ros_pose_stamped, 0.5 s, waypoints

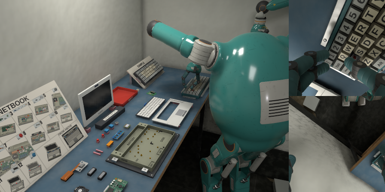R 290 -231 263, 0 0 -100, 0 100 0, 126, tips 0 -75 146, 12 74 147, -12 74 147. L 321 165 54, -9 27 -96, -32 -92 -23, 23, tips 0 20 146, 12 -20 146, -12 -19 147. Base. Camera -949 760 710, 86 -21 -46, -25 -97 -2
right_pose: {position: {x: 0.2901, y: -0.2307, z: 0.2628}, orientation: {x: 0.000, y: 1.000, z: 0.000, w: 0.000}}
right_gripper: {position: 0.1261}
right_thumb: {thumb_x: 0.0000, thumb_y: -0.0749, thumb_z: 0.1456}
right_index: {index_x: 0.0115, index_y: 0.0736, index_z: 0.1467}
right_middle: {middle_x: -0.0115, middle_y: 0.0736, middle_z: 0.1467}
left_pose: {position: {x: 0.3205, y: 0.1655, z: 0.0540}, orientation: {x: -0.978, y: 0.155, z: 0.066, w: 0.127}}
left_gripper: {position: 0.0226}
left_thumb: {thumb_x: 0.0000, thumb_y: 0.0203, thumb_z: 0.1459}
left_index: {index_x: 0.0115, index_y: -0.0195, index_z: 0.1464}
left_middle: {middle_x: -0.0115, middle_y: -0.0193, middle_z: 0.1467}
base: {forward: 0.0000, left: 0.0000, turn_left: 0.000}

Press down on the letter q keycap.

right_pose: {position: {x: 0.2901, y: -0.2309, z: 0.2628}, orientation: {x: 0.000, y: 1.000, z: 0.000, w: 0.000}}
left_pose: {position: {x: 0.3229, y: 0.1786, z: 0.0496}, orientation: {x: -0.977, y: 0.156, z: 0.066, w: 0.127}}
left_gripper: {position: 0.0235}
left_thumb: {thumb_x: 0.0000, thumb_y: 0.0205, thumb_z: 0.1459}
left_index: {index_x: 0.0115, index_y: -0.0196, index_z: 0.1463}
left_middle: {middle_x: -0.0115, middle_y: -0.0190, middle_z: 0.1469}
base: {forward: 0.0000, left: 0.0001, turn_left: 0.000}
